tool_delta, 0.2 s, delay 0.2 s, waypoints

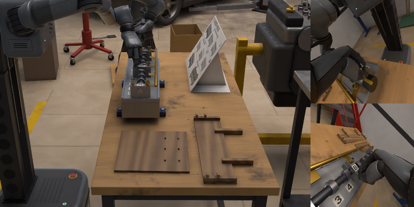R -83 679 1769, 3 100 -7, 34 -7 -94, 4, tips 15 35 123, 24 46 120, 6 64 126, -14 43 56. L -84 679 1976, -5 100 -6, 64 8 76, 19, tips 18 -29 124, 25 -64 125, 6 -65 125, -13 -41 65. Base. Camera 865, 0 45 89, 100 0 0

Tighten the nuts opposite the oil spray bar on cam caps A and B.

R495501499501500489518t501494500i502523505m500502499r500498507 L501498498500499489502t498501500i500499500m500500500r500500502 B500500500
